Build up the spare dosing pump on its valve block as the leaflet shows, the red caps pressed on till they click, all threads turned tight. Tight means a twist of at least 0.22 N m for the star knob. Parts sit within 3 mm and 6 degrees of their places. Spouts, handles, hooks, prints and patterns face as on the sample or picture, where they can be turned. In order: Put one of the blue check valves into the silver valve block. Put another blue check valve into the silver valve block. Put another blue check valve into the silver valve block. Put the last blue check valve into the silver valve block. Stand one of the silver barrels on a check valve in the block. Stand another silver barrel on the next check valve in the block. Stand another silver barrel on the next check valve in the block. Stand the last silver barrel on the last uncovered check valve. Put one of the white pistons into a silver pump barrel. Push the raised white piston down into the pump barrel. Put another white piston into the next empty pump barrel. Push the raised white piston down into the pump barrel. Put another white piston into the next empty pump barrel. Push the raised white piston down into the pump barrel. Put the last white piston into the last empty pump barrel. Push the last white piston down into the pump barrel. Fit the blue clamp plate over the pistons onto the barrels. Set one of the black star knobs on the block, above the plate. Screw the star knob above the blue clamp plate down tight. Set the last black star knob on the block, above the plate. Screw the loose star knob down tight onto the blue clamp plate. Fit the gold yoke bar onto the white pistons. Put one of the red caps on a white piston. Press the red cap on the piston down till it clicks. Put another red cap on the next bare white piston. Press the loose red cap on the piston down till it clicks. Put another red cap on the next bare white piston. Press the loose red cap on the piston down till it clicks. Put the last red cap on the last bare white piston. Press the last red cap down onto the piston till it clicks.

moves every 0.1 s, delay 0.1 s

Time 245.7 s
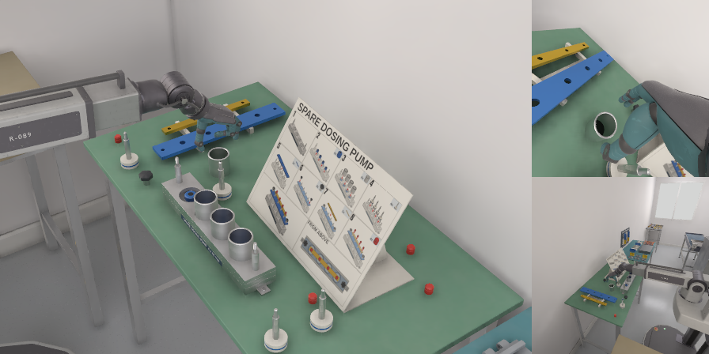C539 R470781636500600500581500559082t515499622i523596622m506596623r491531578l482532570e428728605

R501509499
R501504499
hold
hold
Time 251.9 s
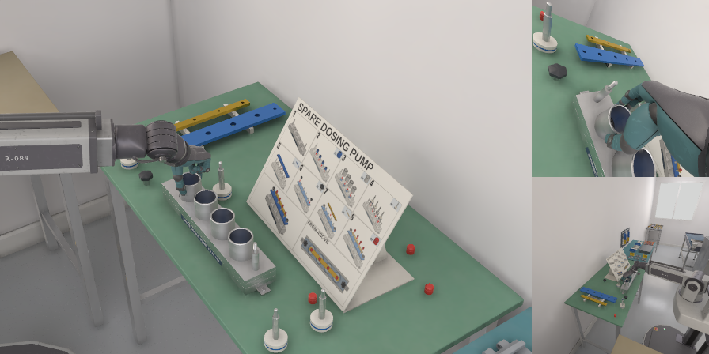C539 R455783599504600499538500593050t515513623i524578623m505578624r492529565l483531556e422729568

Rt500499500i500500499m500501500r499500500
Ri500500499r500500499
R501499500t500497500i500502500m501503500
R501495500t500495499i500507500m501507499r500500503l500500503
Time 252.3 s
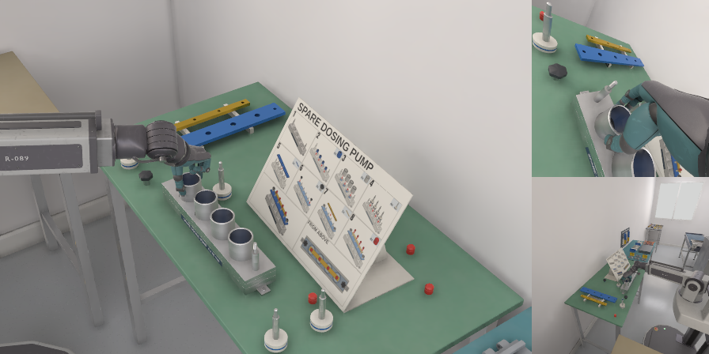C539 R455783599504600499538500593054t515511623i524580623m505580624r492529565l483531557e422729568

R500490500t500494499i500510500m501509499l500500505
R500484500t500494499i500510499m500510499r499502509l499501510
R501481500m500506500l500500506
R501484500r499502506
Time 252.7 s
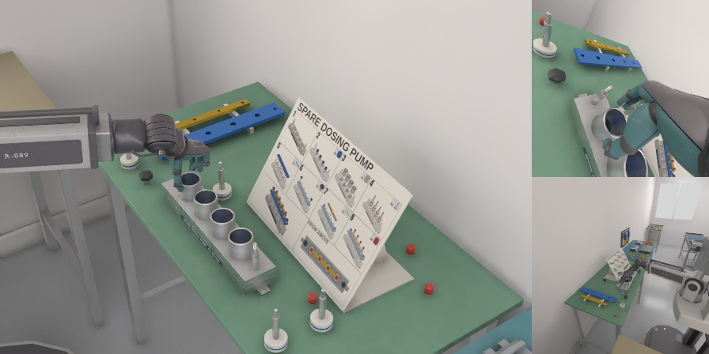C539 R455778599504600499538500593070t515504622i524590623m506589623r492530572l482531564e421726568

R501489500r500501503l500500504
Rt500501500r500501503l500501505
hold
hold
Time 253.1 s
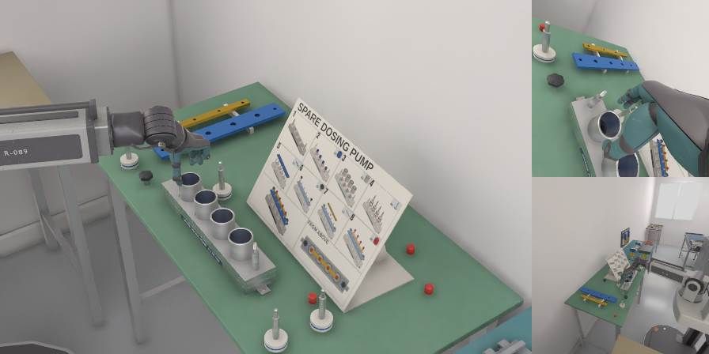C539 R455774599504600499538500593072t515504622i524591622m506591623r491532578l482532569e421722568

R501493500500501500500t500502501i500491501m500497500l500501502
R502486497500502500500t500505501i500488501m500493500
R507483488500503500500t500508500i500486500m500490500
R513483477500504500500t500510500i500496500m500489500
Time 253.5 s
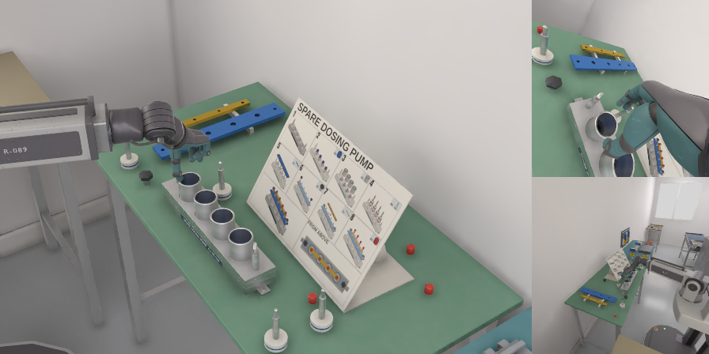C539 R455770598504600499540500592062t515507622i524582623m506587623r491532578l482532570e421719568

R519487464500506501500t500508500i500497500m500495500
R523493455500507501500t500507500i500498500m500495500
R525497451500507501500t500498500i499496500
R525500451500507500500t501512497i499489499m500489498r500499497l501500498
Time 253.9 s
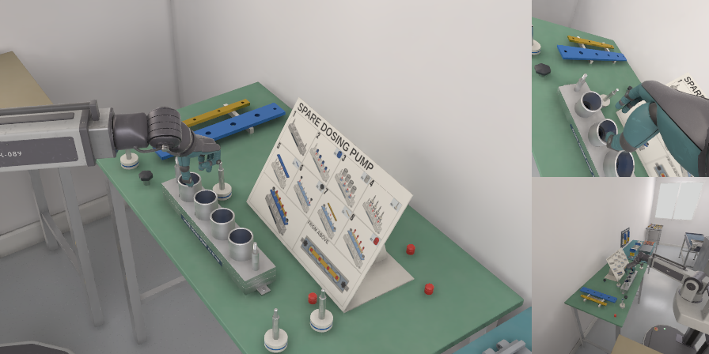C539 R465765579503600499549499587045t515517622i524576623m506577623r491532578l482532570e428715553

R525500450500507500500t500498500i500499500m500499500r500499500l500500501
R525500450499507501500t500501500i500502500l500500501
R526500451499507501500t499498501
R526501451500508500500
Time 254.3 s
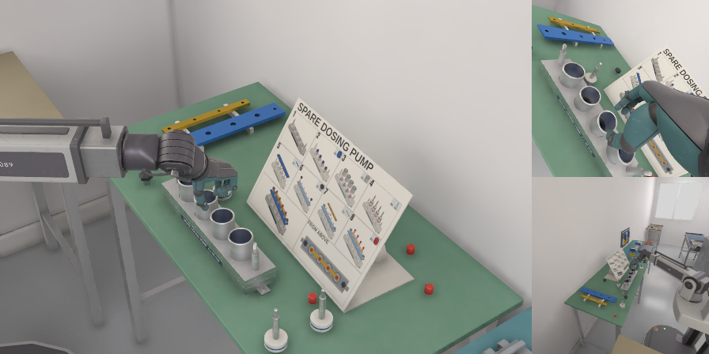C539 R475765557502600499558500582042t515518622i523575623m506576623r491531579l482532570e437715536

R525501451500508500500r500500499
R525500451499507500500
R525500450499507500500
R525500450499508500500
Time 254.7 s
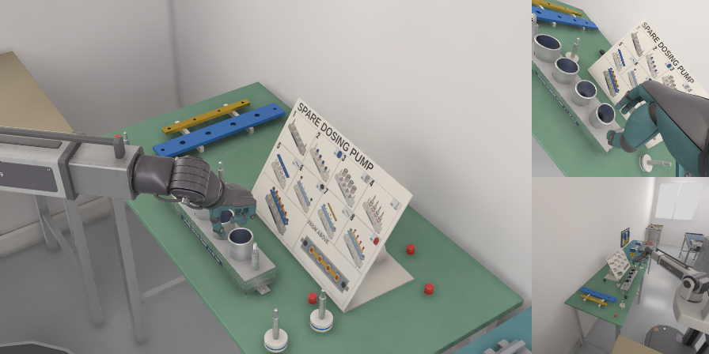C539 R485765538501600500566499575042t515519622i523576623m506576623r491531578l482532570e443715523

R525500451500508500500
R526500451500507500500
R525501451500507500500
R525501452499507500500
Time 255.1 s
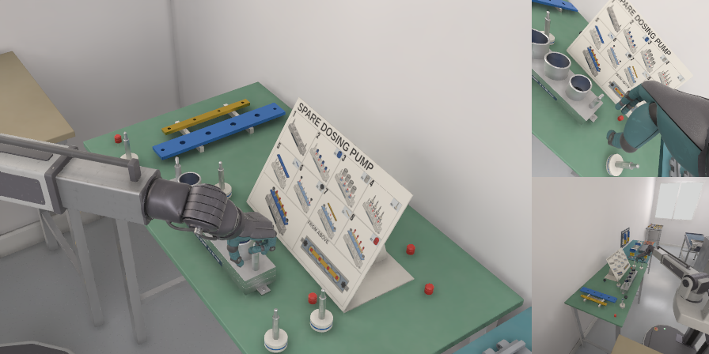C539 R497765514501600501575499567042t515519622i523576623m506576623r491531578l482532570e455715501

R523503456499507500500
R520506462500506500500
R515511470500505500500
R511515480499503500500
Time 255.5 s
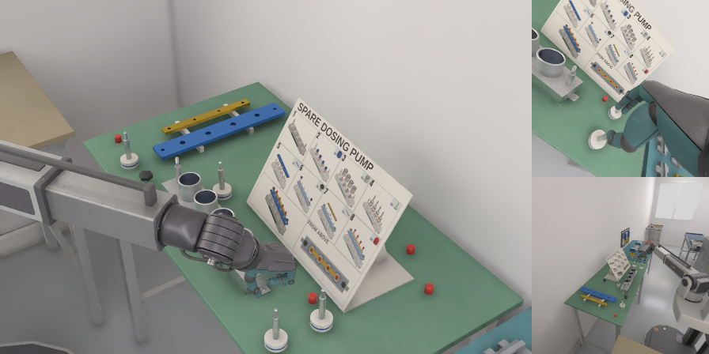C539 R505768496500600501580499560042t515519622i523576623m506576623r491531578l482532570e462717487

R506515490499502500500
R502511498
R501506501
hold
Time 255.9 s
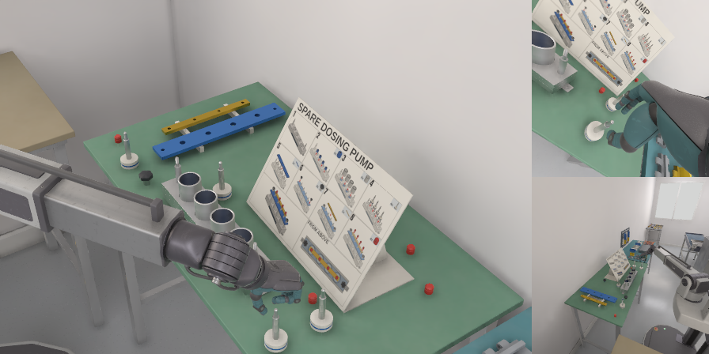C539 R507773494500600500581500558042t515519622i523576623m506576623r491531578l482532570e464721485

hold
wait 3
R500500502
hold
hold
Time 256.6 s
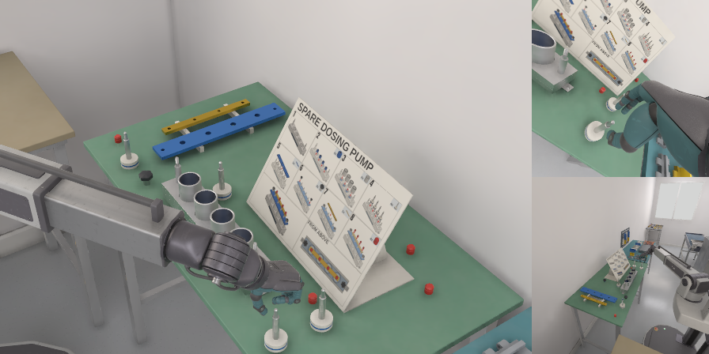C539 R506773494500600500581500558042t515519622i523576623m506576623r491531578l482532570e464721486

hold
R500505501t500504500i500497500m500496500
R499511500t500505500i500496500m500495500
R500516500t500505500i500496500m500495500
R500518501t500505500i500496500m500495500
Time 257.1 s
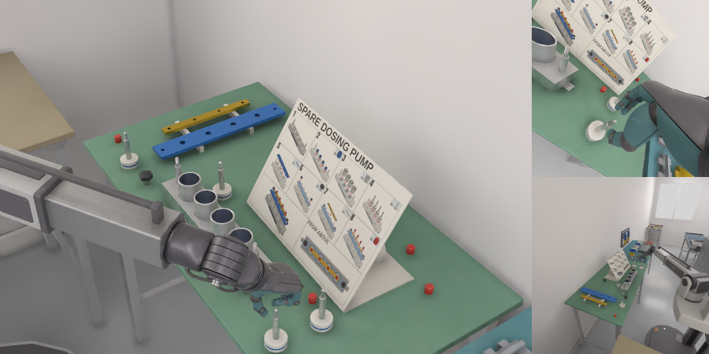C539 R506776494500600500581500558035t515523622i523573623m506572623r491531578l482532570e463725485

R500516501t500504500i500496500m500495500
R500513501i500496500m500497500
R501509501t500505499i500498500m500497499r500500499l501500500
R501505501t500501500m500499500
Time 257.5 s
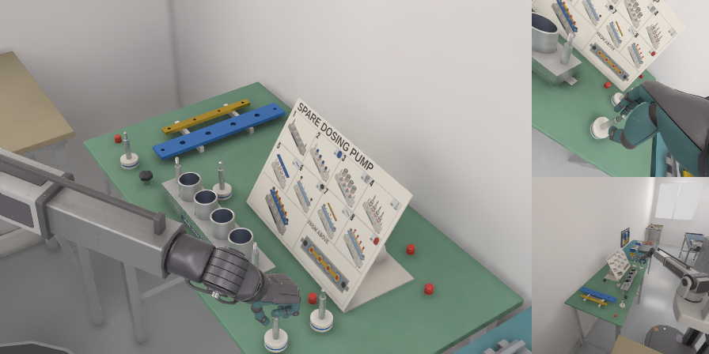C539 R506783494500600500581500558026t515527622i523568623m506567623r491531578l482532570e463730485

Rt500504499i500499500m500498500
R500501501t500499500m500501500
hold
hold
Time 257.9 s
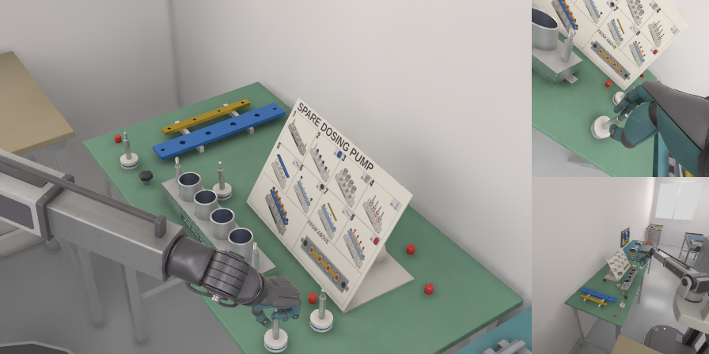C539 R506784494500600500581500558023t515529622i523567623m506567623r491531578l482532570e463731485

Rt501506501i498496500m498496501
Rt501509501
Rt501509500
Rt500507499i499492498m499495499
Rt500505499i500491498m500494499
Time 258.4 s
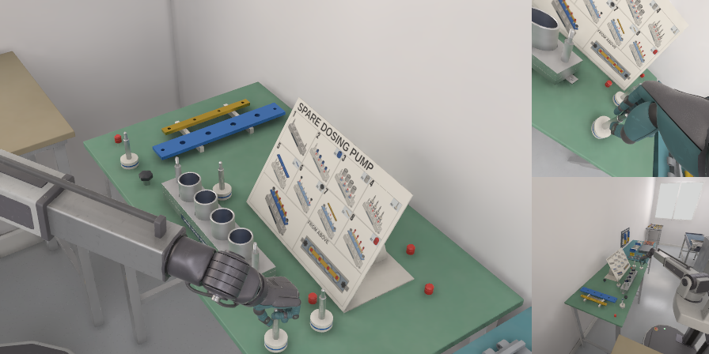C539 R506784494500600500581500558012t516537622i521563623m504563624r491531578l482532570e463731485

Rt500508498i500491498m500494499
Rt501512497m500494499
Rt501515495i499491497m500494498
Rt501516495m501493498
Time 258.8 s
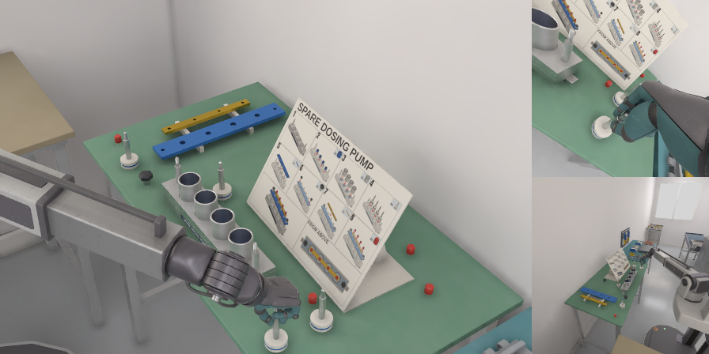C539 R506784494500600500581500558005t516538623i522559622m504558623r491531578l482532570e463731486

Rm501494498
Rt500514495
Rt499513495
R501499501
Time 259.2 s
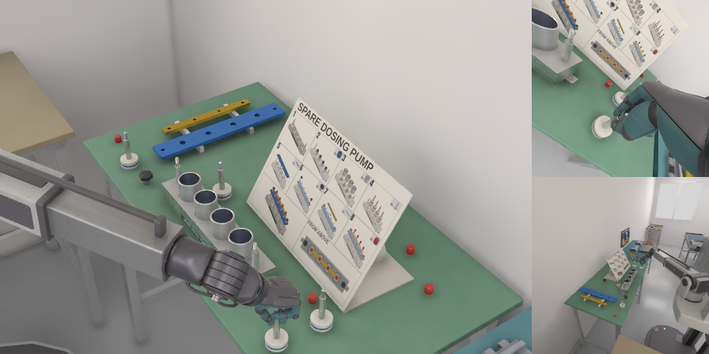C539 R506784494500600500581500558005t516539623i522559622m504558624r491531578l482532570e463731486

R501494501
R500487501
R499478502
R497470503500501500500
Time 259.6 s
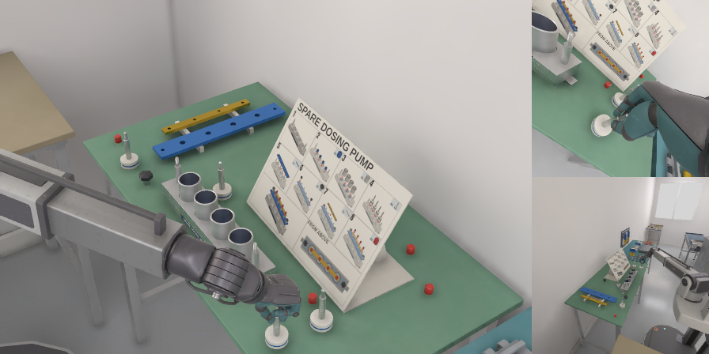C539 R506780494500600500581500558005t515539623i522559622m504558624r491531578l482532570e463726486

R490464509500502500500
R482462515500503500500
R474467523500503501500
R469475529500503501500
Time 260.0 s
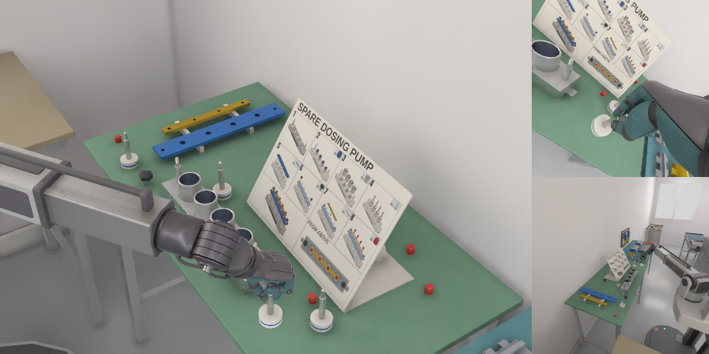C539 R500765498500600500583500556005t515539623i522559622m504558624r491531578l482532570e455713492

R468484535500503500500
R470490540500503500500
R476493545
R483495548501502501500
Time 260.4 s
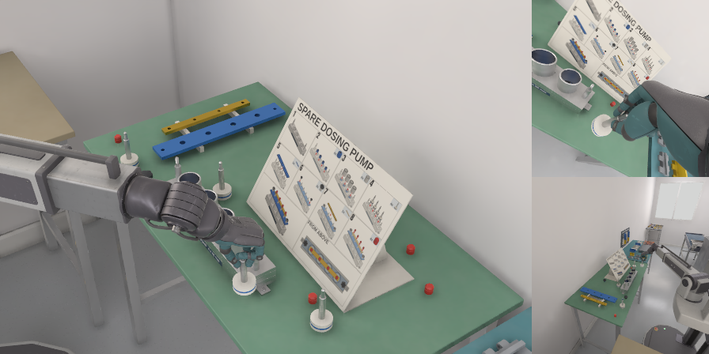C539 R487758514500600499585500552005t515539623i522559622m504558624r491531578l482532570e440709508

R492495549501503501500
R500495549500503500500
R505497546500502500500
R507499540500502500500
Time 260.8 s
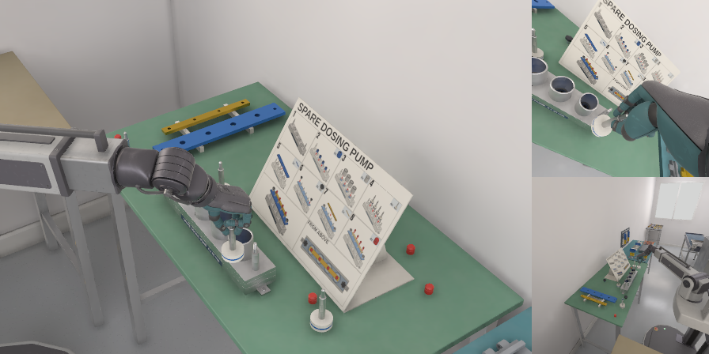C539 R484756532500600499587500549005t515539623i522559622m504558624r491531578l482532570e437708522

R508500532
R507501525501501500500
R505503517
R503504510
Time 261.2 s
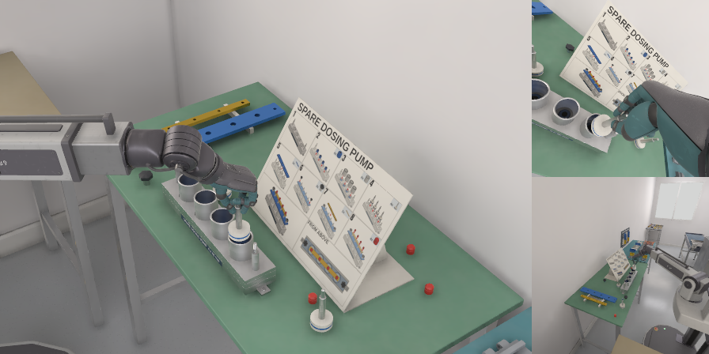C539 R487757547500600500589501547005t515539623i522559622m504558624r491531578l482532570e439708535

R501503504
hold
hold
hold
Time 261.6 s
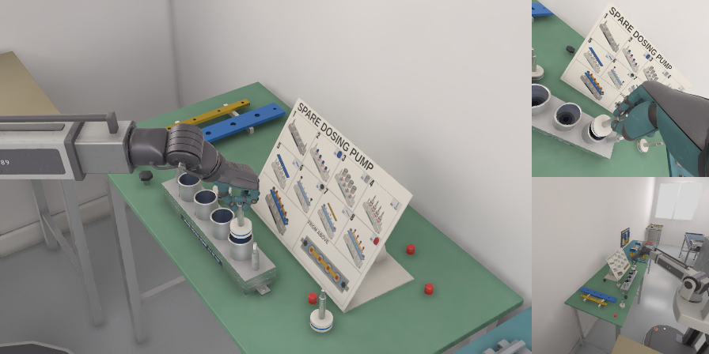C539 R487758549500600500588500547005t515539623i522559622m504558624r491531578l482532570e439709536

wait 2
R501500500
hold
R501500500
hold
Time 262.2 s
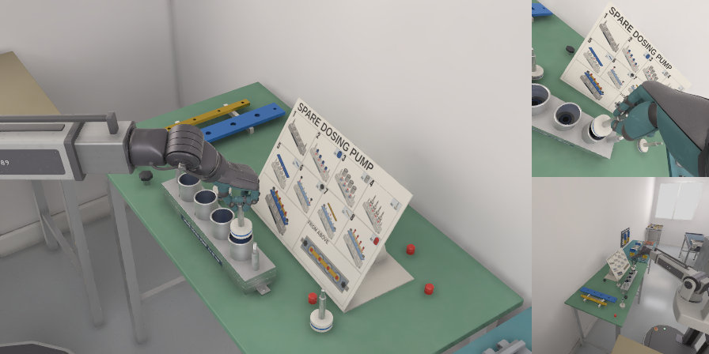C539 R487758549500600500588500547005t515539623i522559622m504558624r491531578l482532570e440709536

hold
R500500500498500500500
R500501501497500500500
R500502501496500501500
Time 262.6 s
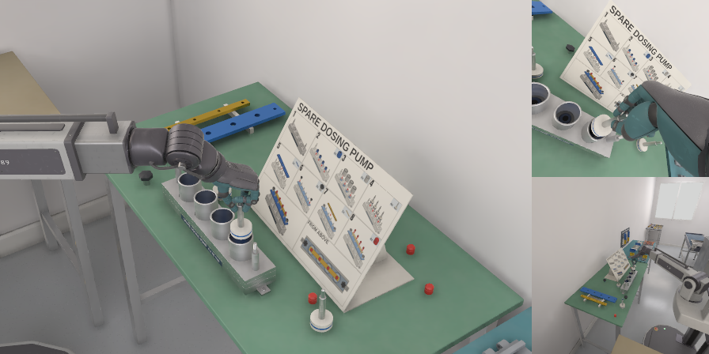C539 R487758549500600498588501547005t515539623i522559622m504558624r491531578l482532570e440709536

R500502501496500501500
R500502501
R500503501
R501504501
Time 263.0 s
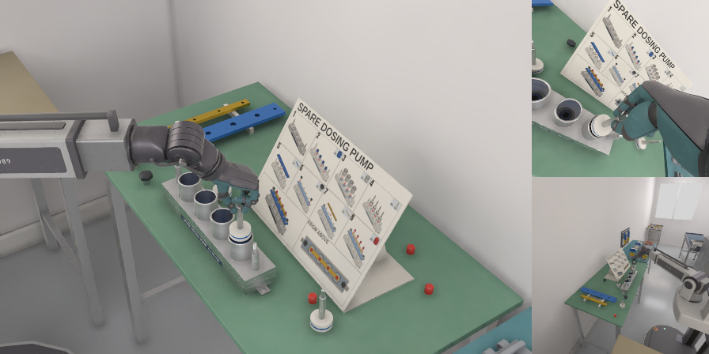C539 R487759549499600494588504547005t515539623i522559622m504558624r491531578l482532570e439709538

R501506501
R501507501
R500506501
R500507500
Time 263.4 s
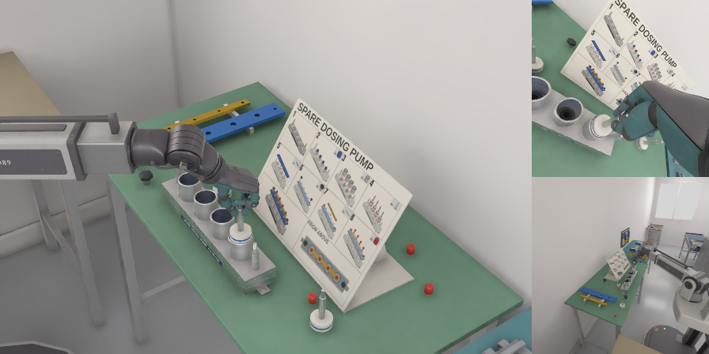C539 R487761549499600494588503546005t515539623i522559622m504558624r491531578l482532570e440711538

R501508500
hold
hold
hold
R501503500t499501499i500496499m500497499
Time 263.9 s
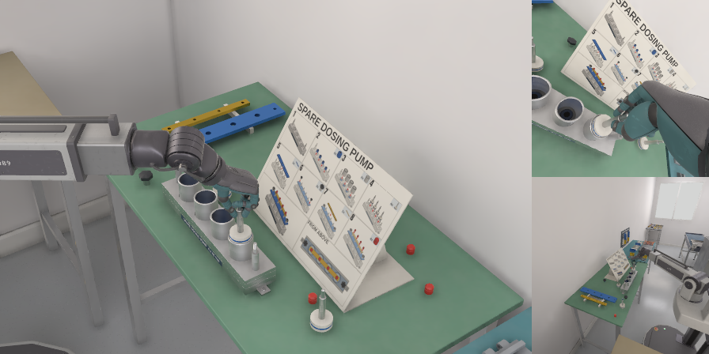C539 R487762549499600494588503546005t515539623i522559622m504558623r491531578l482532570e440712538

R501500500t500500501i500501500m500501500
Rt500499500
R500499500m500501500
R500494500501500500500t500500499i500501500m500501500
R500487500i500501500m500501500
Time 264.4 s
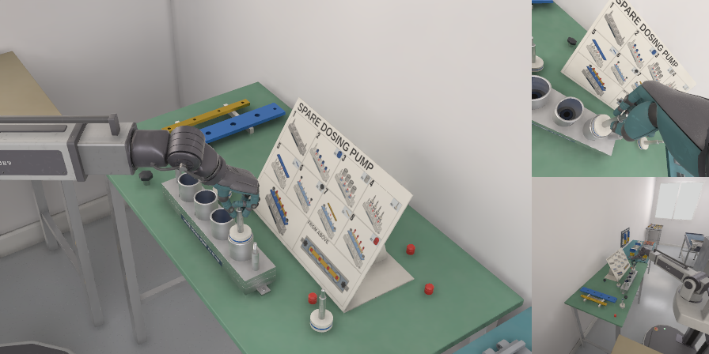C539 R487761549499600494588503547009t515537623i522561622m504560624r491531578l482532570e439711538

R500479499502500500500t500495499i500505500m500505499
R499474498503500500500t500490499i500511500m501509499
R494480493t500488500i501514501m502510500
R490489487502500499500t500488500i501515501m502510500
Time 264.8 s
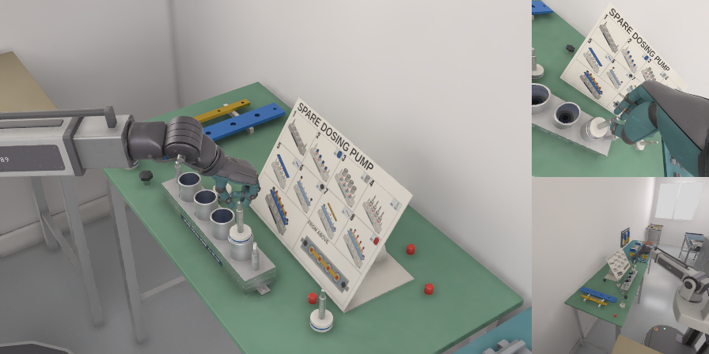C539 R486753549499600497588502547017t515533622i522566622m504564623r491531578l482532570e439705537

R490496487t500490500i501511501m501508500
R493500492501500500500i501506500
R497501496i501501500
Rt500499500m501501500
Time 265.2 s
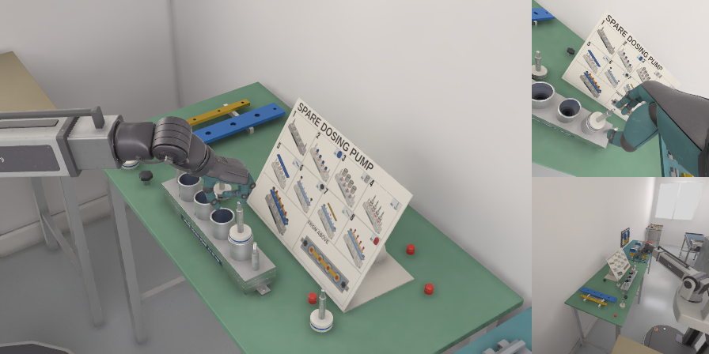C539 R482750544500600500589500547044t515519622i523581623m506576623r491531578l482532570e434703531

Ri500498500
Ri500498500
Ri500497500
R500502501i500497500
R500503502
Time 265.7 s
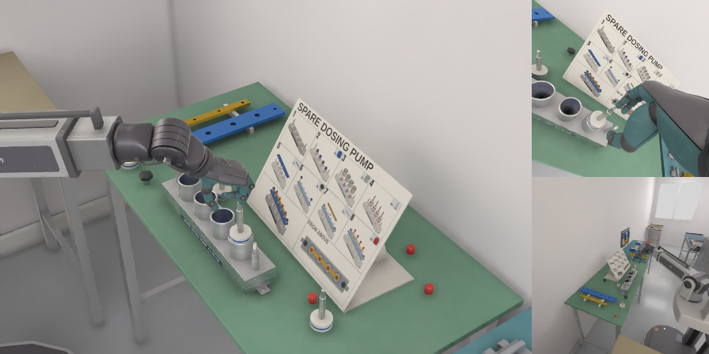C539 R482751543500600500588500547043t515519622i524578623m507576623r491531578l482532570e434703531

R500505502
R501507501
R501509500
R500511500
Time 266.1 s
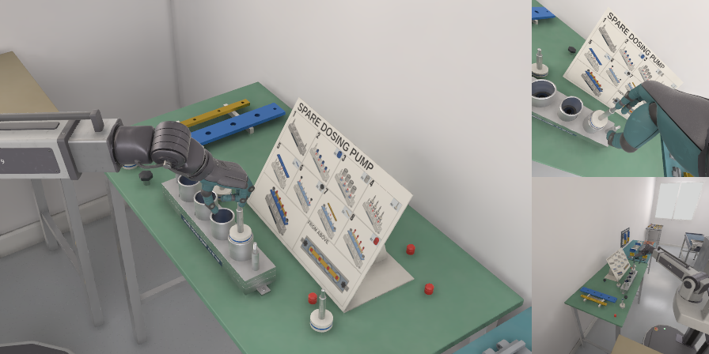C539 R482753544501600500589499547043t515519622i524577623m507576623r491531578l482532570e434705532

R500516500i500499500
R500519500
R501520500i500498500
R501520500
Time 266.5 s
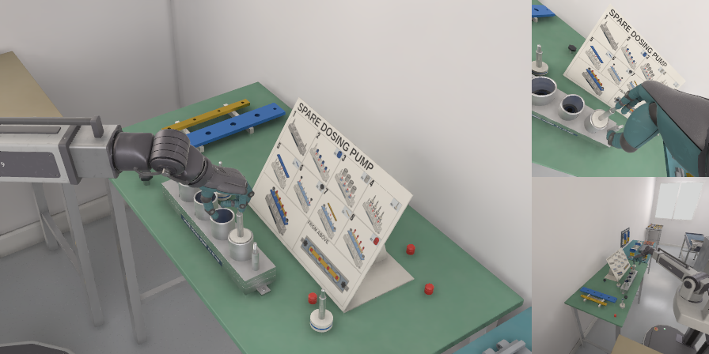C539 R481758544501600501588498547043t515519622i524577623m507576623r491531578l482532570e434710531

R501519500
R500518500
R500516500
R500513500
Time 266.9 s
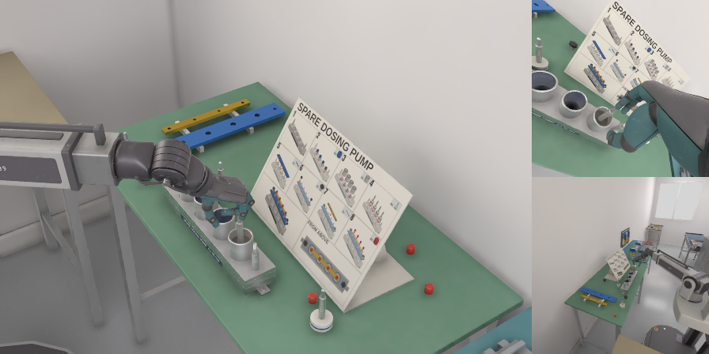C539 R481763544502600501589498547042t515519622i524576623m507576623r491531578l482532570e434714531

R501510500
R500508500499500502500
hold
Ri500498500
R501507499
R503503498
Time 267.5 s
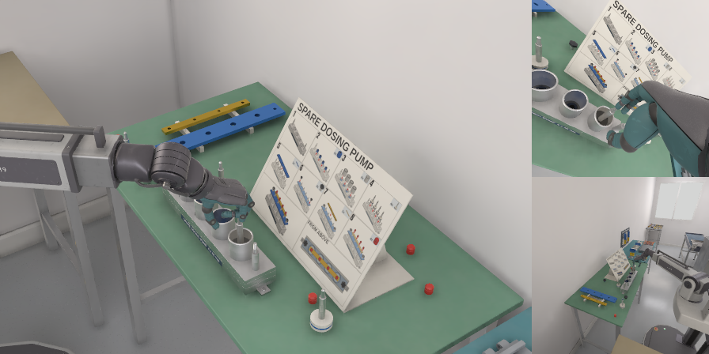C539 R482763544502600501589498546042t515519622i524576623m507576623r491531578l482532570e434714531

R507499495
R517498487499499502500
R527499479499498501500
R536501473499497501500i500501500
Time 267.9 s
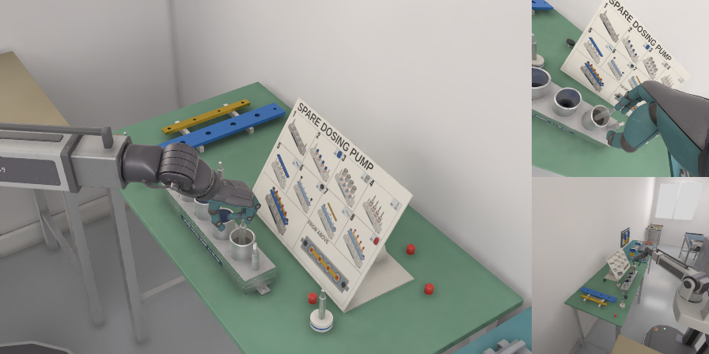C539 R488762539500600501588499548041t515519622i524574623m507576623r491531578l482532570e441713527

R542504469499497500500i500502500
R545506467500497500500i500502500
R545506467500496500500
R545507467499496500500
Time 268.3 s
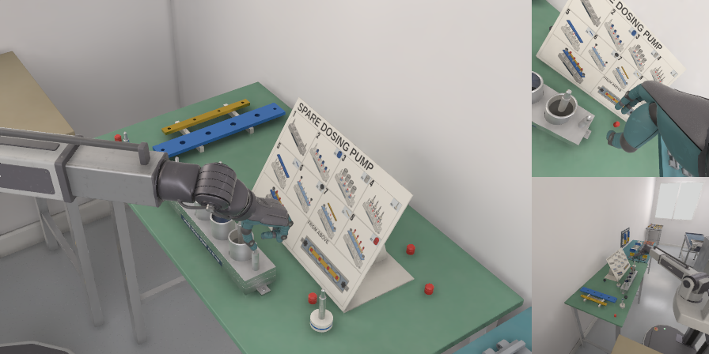C539 R506764525499600501585500553042t515519622i524576623m507576623r491531578l482532570e461714513

R544507468499496499500
R540507470500497499500
R535508473500497500500
R529510479
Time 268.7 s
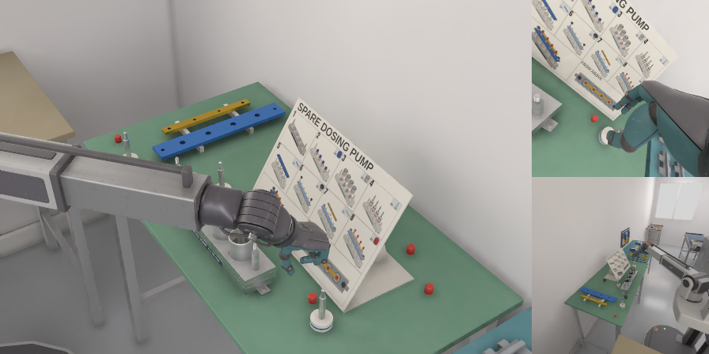C539 R522767513500600501582500557042t515519622i524576623m507576623r491531578l482532570e476716503

R522511485499499499500
R512511492
R505510497
R501506500500500500500
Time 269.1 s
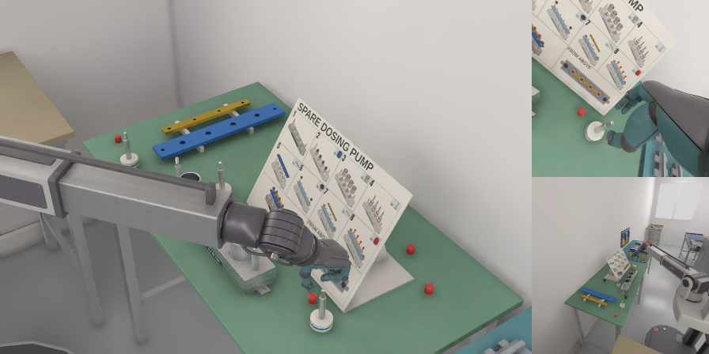C539 R530773507500600500581500558042t515519622i524576623m507576623r491531578l482532570e486721496

hold
hold
hold
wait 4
R500505501t500504500i500497500m500496500
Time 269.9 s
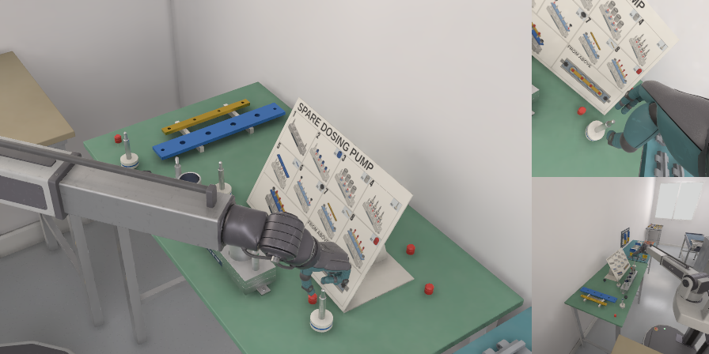C539 R530773507500600500581500558042t515519622i524576623m507576623r491531578l482532570e486721496

R500511501t500506500i500495500m500495500
R500515501m500494500
R500517501t500505500i500495500m500494500
R500516501t500501500i500499500m500499500
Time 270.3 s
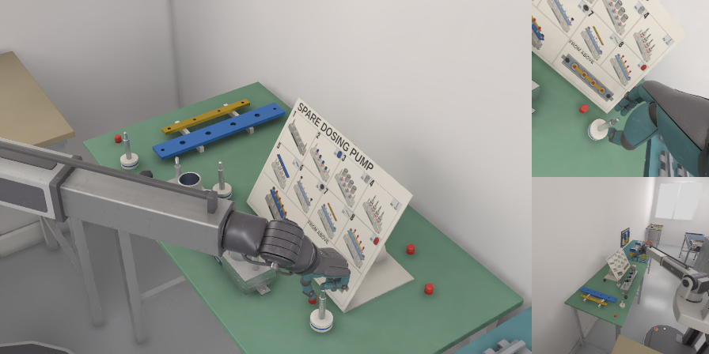C539 R530779507500600500581500558030t515525622i524571623m507570623r491531578l482532570e486727496

R500513501t501507498i500497500m500497499r500500499
R500509501t500501500i500499500m500499500r499500500
R501505501t500503499i500498500m500498500r500500499
R501502501t501510497i499495499m499494498r500499497l501500498
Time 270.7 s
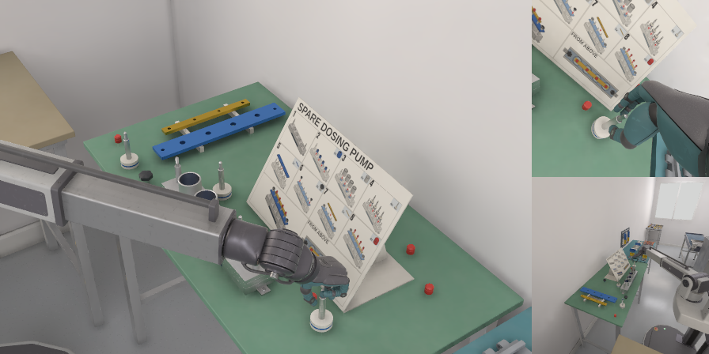C539 R530783507500600500581500559025t515528622i524568623m507568623r491531578l482532570e486730496

Rt500502500i500499500m500499500r500500499l500501501
Rt499498501m500501500r500500501
R500500500t499494502r500500501
hold
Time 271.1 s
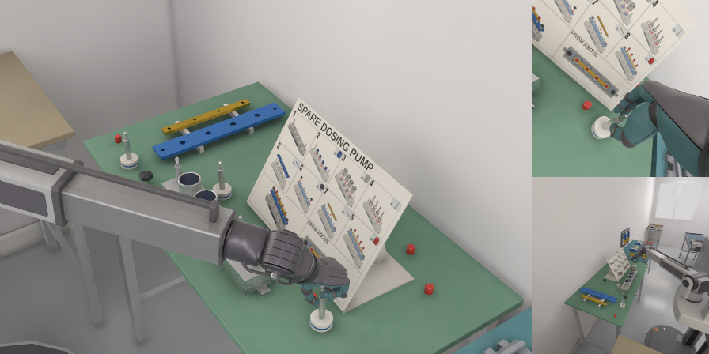C539 R530784507500600500581500559021t515530622i524567623m506566622r491531578l482532570e486731496

hold
Rt501509501i498496500m498496501
hold
Rt501510500
Ri499492498m499495499
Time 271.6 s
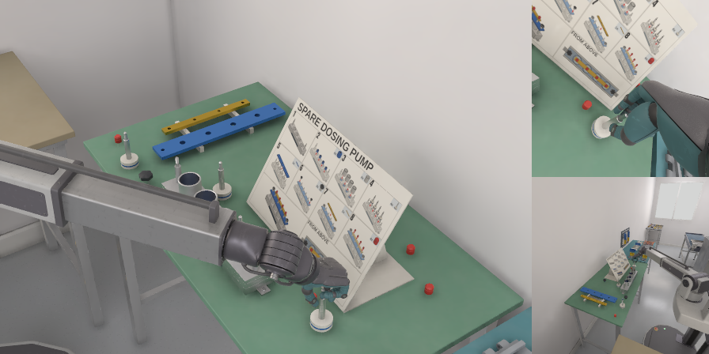C539 R530784507500600500581500558013t516535623i522564623m505564623r491531578l482533571e486731496

Rt500505499i499491498m499494499
Rt500507497i499491498m500494499
Rt500507497m500494499
Rt500508497i500491497m501494498
